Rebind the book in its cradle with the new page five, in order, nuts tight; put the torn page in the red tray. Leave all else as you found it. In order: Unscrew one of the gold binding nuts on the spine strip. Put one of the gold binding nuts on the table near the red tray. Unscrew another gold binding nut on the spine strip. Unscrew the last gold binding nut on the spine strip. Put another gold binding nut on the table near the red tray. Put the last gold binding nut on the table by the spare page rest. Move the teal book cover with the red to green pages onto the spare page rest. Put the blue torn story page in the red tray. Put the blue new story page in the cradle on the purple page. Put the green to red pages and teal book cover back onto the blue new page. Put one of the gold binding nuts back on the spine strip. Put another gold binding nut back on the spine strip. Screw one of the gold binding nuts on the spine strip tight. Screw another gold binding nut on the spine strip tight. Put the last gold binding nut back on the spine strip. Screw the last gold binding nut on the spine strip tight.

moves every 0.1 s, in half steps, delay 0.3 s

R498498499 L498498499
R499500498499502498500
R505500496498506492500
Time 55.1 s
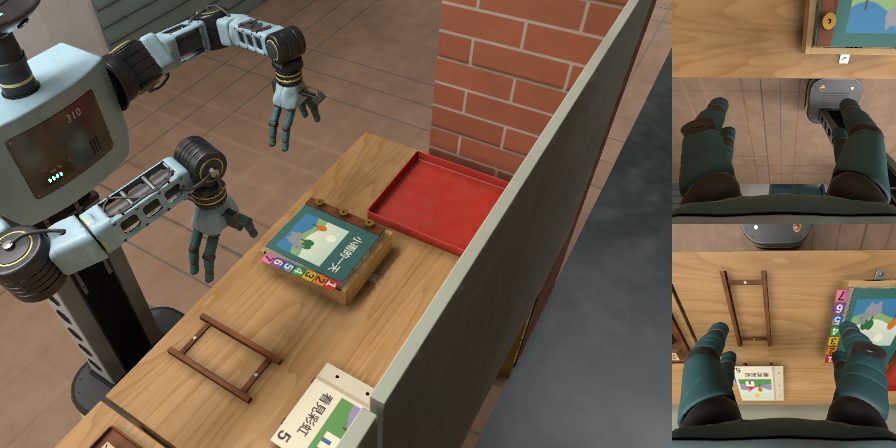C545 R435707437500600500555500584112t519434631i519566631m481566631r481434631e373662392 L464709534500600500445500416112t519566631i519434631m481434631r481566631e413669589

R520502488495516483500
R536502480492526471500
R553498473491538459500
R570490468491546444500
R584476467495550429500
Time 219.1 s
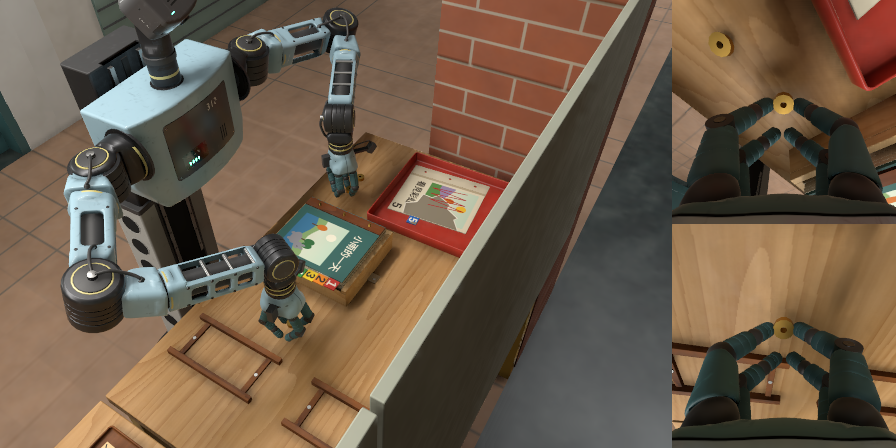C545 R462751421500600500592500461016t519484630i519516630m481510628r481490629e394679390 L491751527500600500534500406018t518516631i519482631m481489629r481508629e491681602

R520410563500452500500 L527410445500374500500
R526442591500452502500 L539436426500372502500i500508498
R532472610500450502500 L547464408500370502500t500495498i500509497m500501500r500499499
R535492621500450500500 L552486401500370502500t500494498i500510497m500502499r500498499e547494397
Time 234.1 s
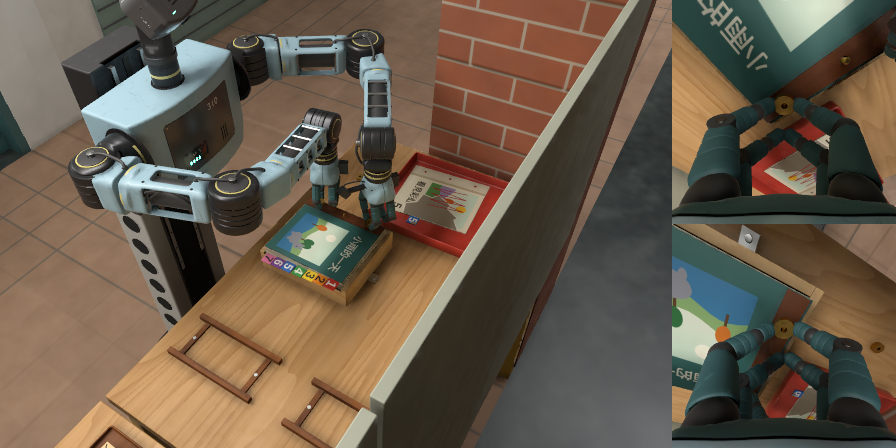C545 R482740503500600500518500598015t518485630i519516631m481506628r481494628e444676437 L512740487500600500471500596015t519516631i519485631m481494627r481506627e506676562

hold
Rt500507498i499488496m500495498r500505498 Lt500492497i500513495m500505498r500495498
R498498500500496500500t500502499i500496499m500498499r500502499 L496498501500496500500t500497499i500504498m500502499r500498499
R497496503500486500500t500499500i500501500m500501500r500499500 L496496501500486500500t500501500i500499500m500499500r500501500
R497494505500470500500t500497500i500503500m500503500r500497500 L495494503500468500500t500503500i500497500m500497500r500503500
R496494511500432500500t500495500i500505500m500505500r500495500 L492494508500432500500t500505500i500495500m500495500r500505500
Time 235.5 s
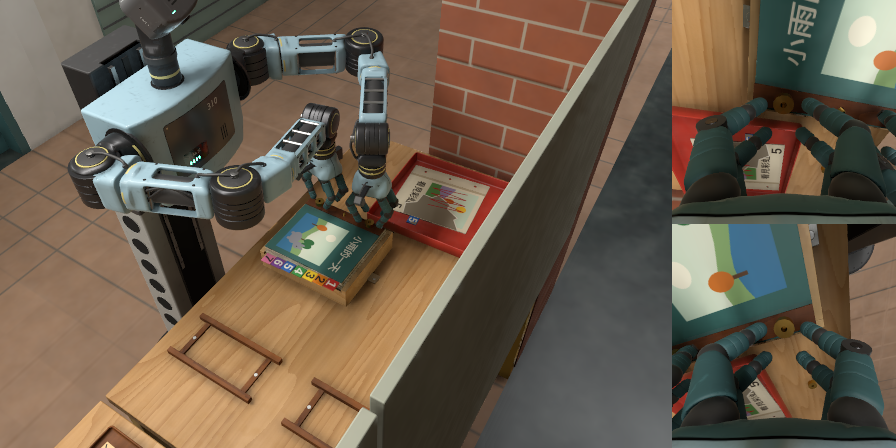C545 R480739508499600500421500561034t518475631i519525631m481523630r481477630e445676441 L508739490500600500402500518035t519526631i519475631m481477630r481523631e506677566

R476500495500362500500 L481498486500362500500
R477500491500362500500 L484498483502362500500
R481500486500362500500 L487500480500362500500e502498479
R484498481500362500500r500499500 L491500479500362500500
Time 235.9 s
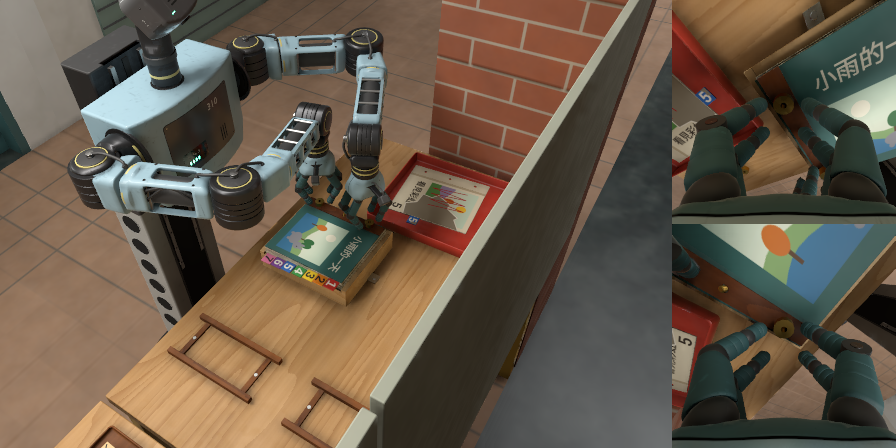C545 R477739509500600500401500489034t518475631i519525631m481525631r481476631e445676440 L504739489500600500417499445034t519525631i519475631m481475631r481525631e506677565

R486498481500362500500 L495498477500362500500
R491498479500362500500 L501498477500362500500
R495500479500362500500 L505498478500362500500
R501500477500362500500 L511500483500360500500
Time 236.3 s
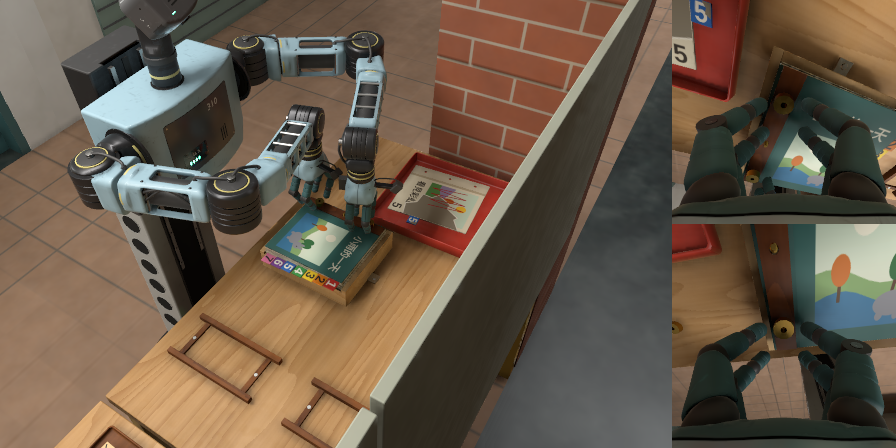C545 R474739507500600500445500417034t518475631i519525631m481525631r481476631e444675437 L502739486500600500489500401034t519525631i519475631m481475631r481525631e506677562

R505498478500362500500 L513500485500362500500
R510498481500362500500 L516498490500362500500
R513498485500362500500 L519498494500362500500i500501500m500501500r500499500e500500490
R516500490500362500500t500503500i500494499m500495499r500505499 L520498500500362500500t500497500i500506499m500507499r500494499e500498498
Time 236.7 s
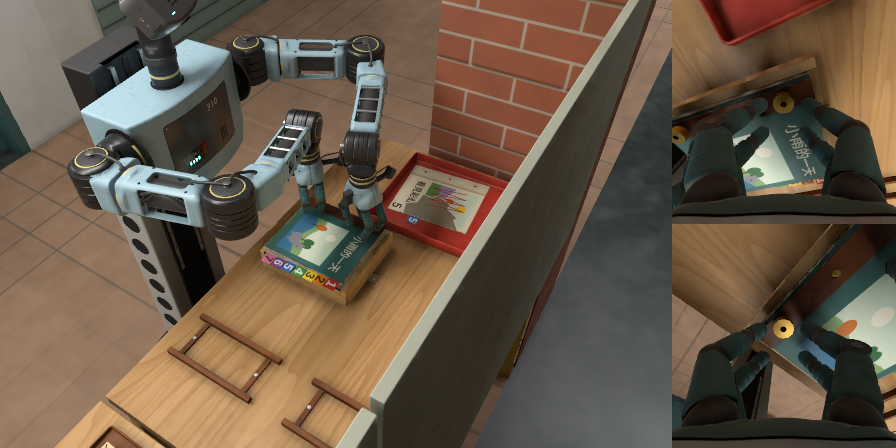C545 R473739503500600500529500404034t518475631i519525631m481525631r481475631e443675433 L504739482500600500569500428034t519525631i519475631m481475631r481525631e506678558

R519500494500362500500t500502500i500498500m500499500r500502500 L519500502500362500500t500498500i500502500m500502500r500498500e500500500
R520502498500362500500t500503500i500494499m500495499r500505499 L518502508500362500500t500496499i500506498m500506498r500494498e500498502
R519502502500362500500t500504501i500497501m500497501r500503501 L515502511500362502500t500495500i500505500m500505500r500495500e500500510
R518500506500360500500t500506501i500495501m500495501r500505501 L514500515500362502500t500489500i500510500r500491500e500502510
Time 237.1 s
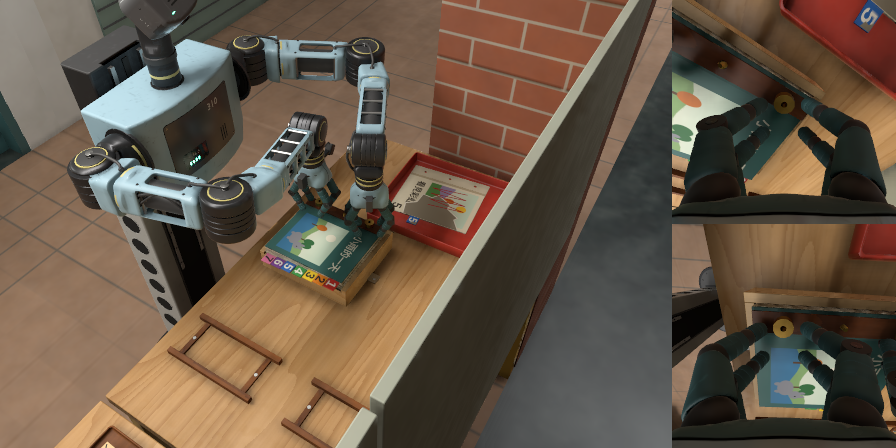C545 R476739500500600500592500461032t518476631i519524631m481524631r481476631e442675432 L507739481500600500600500507032t519525631i519476631m481476631r481524631e506678557

R515502511500368500500t500504499i500495499m500495499r500505499 L508500517500370500500i500503501m500503501r500497501
R508502508500410500500t500505500i500496500m500496500r500504500 L503500514502410500500t500499500i500503500m500504500r500496500
R503500503t500501500i500495500m500496500r500504500 L499500506500456500500t500502499i500499500m500505500r500497500
R500498498500488498500t501500500i500501500m500497501r500503501 Lt500496499i500505499m500504499r500496499
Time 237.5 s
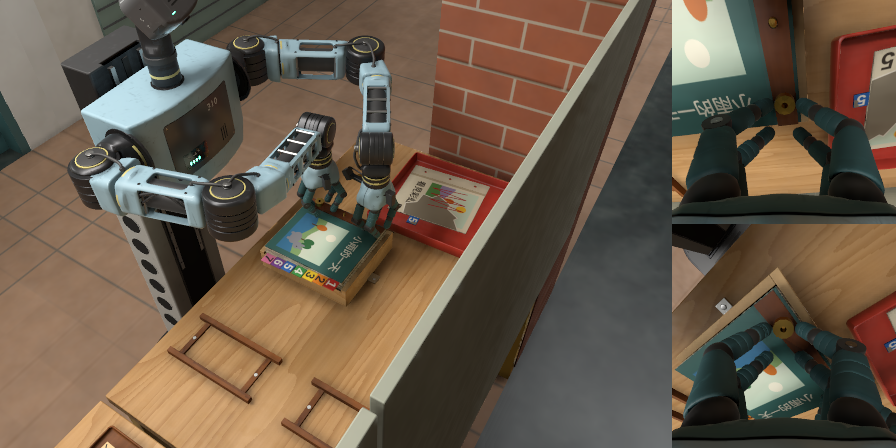C545 R480739500499600500583500555021t518481631i519518631m481519631r481481631e443676434 L511739483500600500549500587017t519517631i519483631m481483631r481516631e506678559

Rm500496501r500504501 Lt500490497i500512496m500508496r500491496
Rt500505499i500493498m500497499r500503499 Lt500487496i500517493m500513494r500486494
R496500499500508500500t500509497i500486496m500491496r500509496 L497498497500508500500i500517493
R490500494500550500500t500513495i500481493m500487493r500513493 L494498491500550500500m500507497r500493497
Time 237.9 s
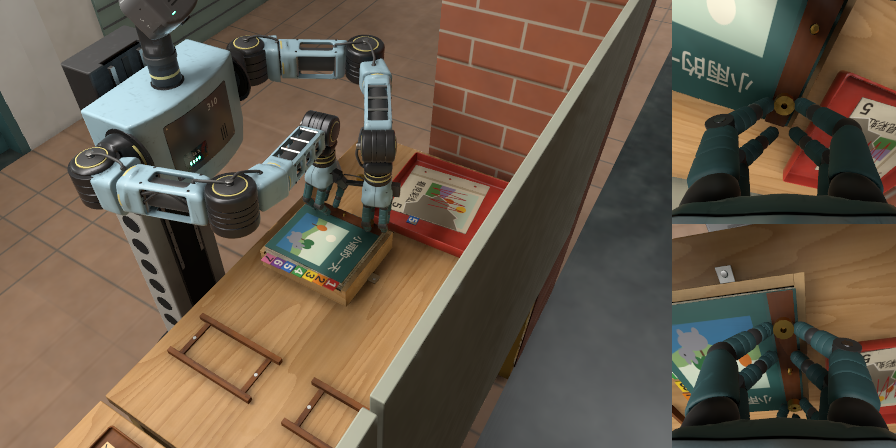C545 R481739501499600500564500577019t518482632i519517632m481515631r481485631e444676435 L512740484500600500522500598019t519518631i519483631m481487631r481513631e506679560

R483498489500596500500 L490498484500596498500
R477498491500628500500m500493497r500507497 L484498481500628498500
R476498493500638500500t500511496 L480498484500638498500
R475498497500642500500r500505498 L477498487500642500500
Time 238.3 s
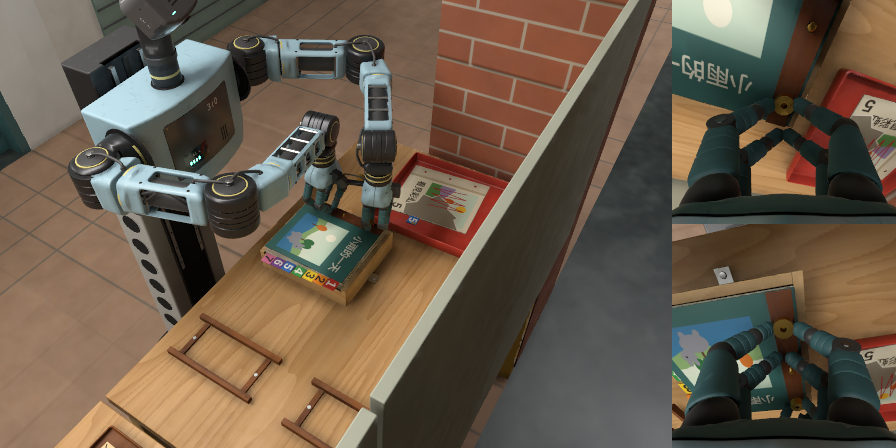C545 R481740501500600500577500564015t519484631i519515631m481506628r481494628e443676434 L511740483499600500539500592015t519516631i519484631m481493628r481505627e506679559

R476498501500642498500 L476500491500642500500
R477498507500642498500 L475500497500642500500
R478498513500642500500 L474498502500640500500e500492502
R483498516502642500500 L477498507500640500500
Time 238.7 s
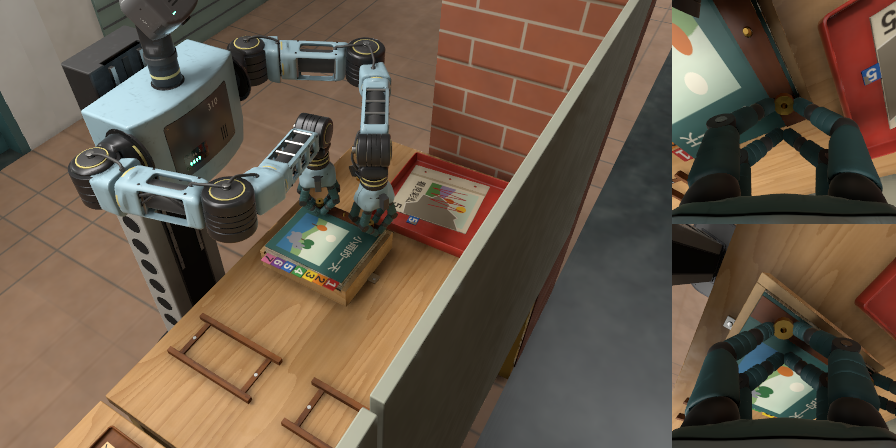C545 R477740500500600500599500483015t519484630i519515631m481506628r481494628e442675432 L508740481500600500596500530015t519516631i519484631m481493628r481505627e506679557

R486498519502642500500 L478498511500640500500
R490498521500642500500 L481500516500642498500
R495500522500642500500 L485500518498642498500
R501500522500642500500 L490500521500642500500
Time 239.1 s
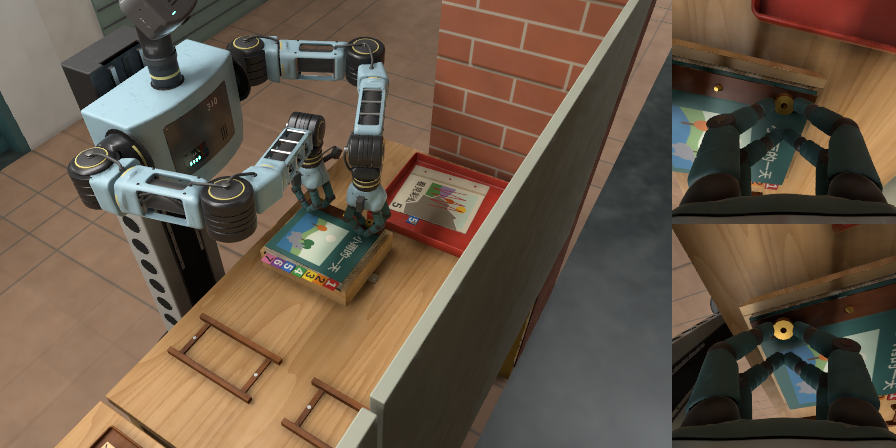C545 R474740502500600500558500418015t519484630i519515631m481506628r481494628e443675432 L505740481500600500589500454015t519516631i519484631m481493628r481505627e506678557

R506500519500640498500 L495498522500640500500
R510498518500640500500e506510517 L500498520500640500500e498492521
R514498515500642500500 L504498520500640500500e500490516
R517498511500642500500 L510498518500642500500
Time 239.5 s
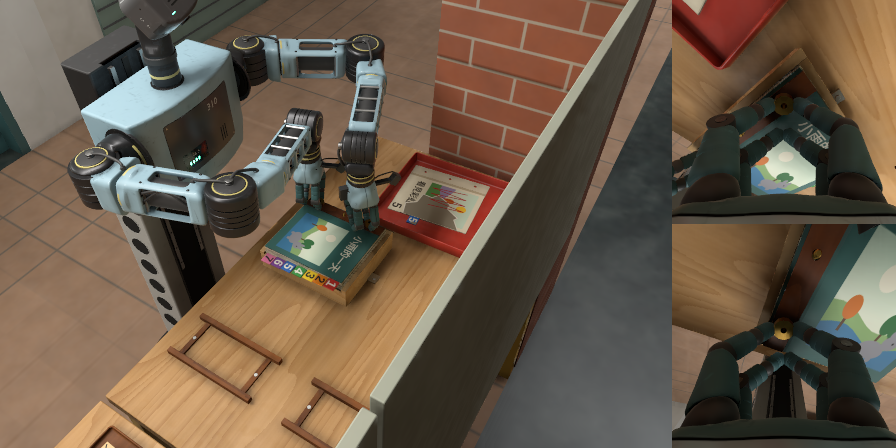C545 R473740506500600500472500404015t519484630i519515631m481506628r481494628e444675436 L502740484500600500519500402015t519515631i519484631m481493628r481505627e506678560

R520498506500640498500 L514498515500642500500
R520498500500640498500 L517498511500642500500
R520498496500642498500 L518500506500642498500
R519498492500642500500 L521498502500642498500
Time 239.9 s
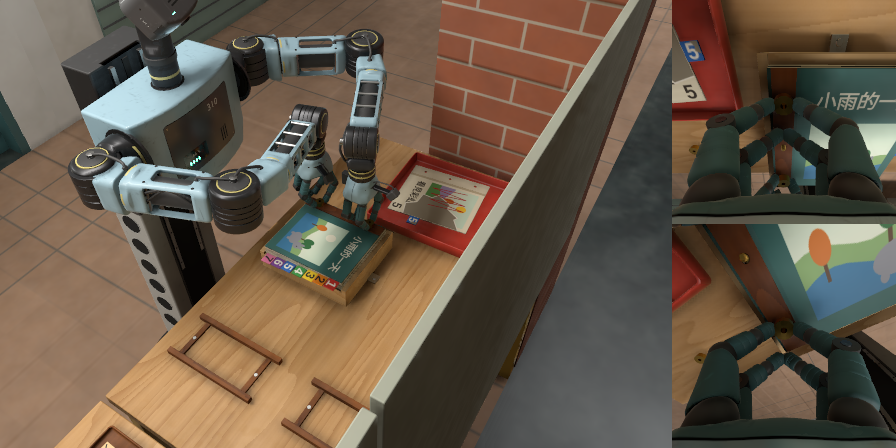C545 R476740509499600500408499462015t519484630i519516631m481506628r481494628e445677439 L503740488500600500436500423015t519515631i519484631m481493628r481505627e506677564

R515498486500642500500 L520498496500642500500e501496494
R513498483500640500500 L518498490500640500500e501494487
R510498479500640498500 L515498486500640500500e501494487
R505498478500640498500 L513498483498642498500e501500485
